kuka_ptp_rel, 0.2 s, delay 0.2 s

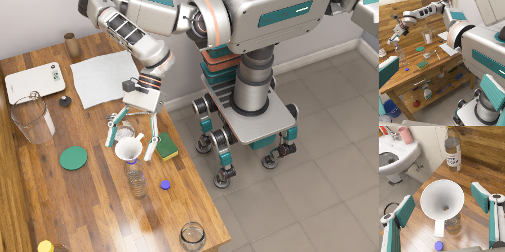R joints 52 119 -35 129 -141 84 52, 442 -680 1135, 56 -58 -59, -72 -69 -1, 106. L joints 86 21 -23 94 -85 114 -80, 400 71 1340, -45 -84 -31, -78 54 -32, 144. Torso joints 240. Camera 1026 -745 2018, -54 23 -81, 40 92 -1

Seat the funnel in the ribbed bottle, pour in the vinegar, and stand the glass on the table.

R: PTP_REL {A1 0.25, A2 0.57, A3 0.67, A4 0.43, A5 0.75, A6 0.49, A7 -0.39}
R: GRIP(106.5)
